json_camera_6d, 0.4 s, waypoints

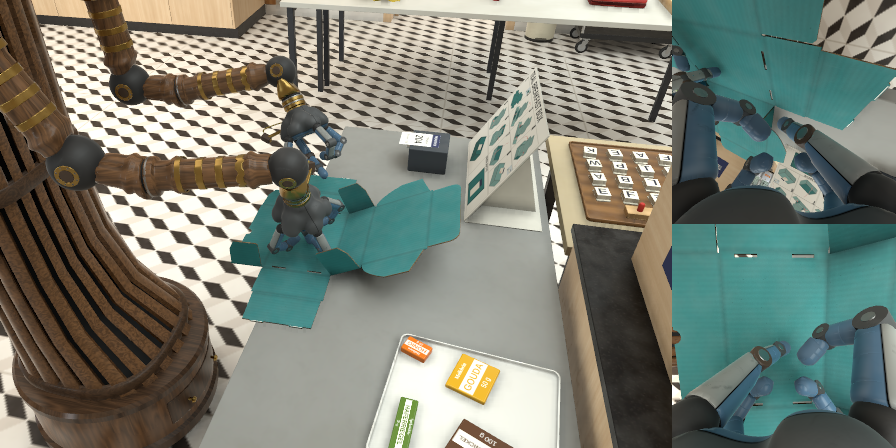R -61 36 1314, 12 52 85, 57 67 -48, 14, tips 0 0 178, 34 0 132, 0 34 132, -34 0 132. L -34 -137 1444, 39 92 9, -48 12 87, 15, tips 0 0 179, 34 0 132, 0 -34 132, -34 0 132. Base. Camera 841, 0 -80 -60
{"right": {"position": [-0.061, 0.036, 1.314], "rotation": [0.816, -0.536, 0.216, 0.566, 0.667, -0.484], "gripper": 0.014, "thumb": [0.000, 0.000, 0.178], "index": [0.034, 0.000, 0.132], "middle": [0.000, 0.034, 0.132], "ring": [-0.034, 0.000, 0.132]}, "left": {"position": [-0.034, -0.137, 1.444], "rotation": [-0.784, 0.383, -0.489, -0.481, 0.124, 0.868], "gripper": 0.015, "thumb": [0.000, 0.000, 0.179], "index": [0.034, 0.000, 0.132], "middle": [0.000, -0.034, 0.132], "ring": [-0.034, 0.000, 0.132]}, "base": [0.000, 0.000, 0.000]}

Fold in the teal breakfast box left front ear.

{"right": {"position": [-0.062, 0.044, 1.320], "rotation": [0.820, -0.527, 0.223, 0.561, 0.665, -0.492], "gripper": 0.016, "thumb": [0.000, 0.000, 0.180], "index": [0.034, 0.000, 0.133], "middle": [0.000, 0.035, 0.133], "ring": [-0.034, 0.000, 0.132]}, "left": {"position": [-0.108, -0.137, 1.489], "rotation": [-0.563, 0.503, -0.655, -0.608, 0.286, 0.741], "gripper": 0.014, "thumb": [0.000, 0.000, 0.178], "index": [0.034, 0.000, 0.132], "middle": [0.000, -0.034, 0.133], "ring": [-0.034, 0.000, 0.132]}, "base": [0.000, 0.000, 0.000]}
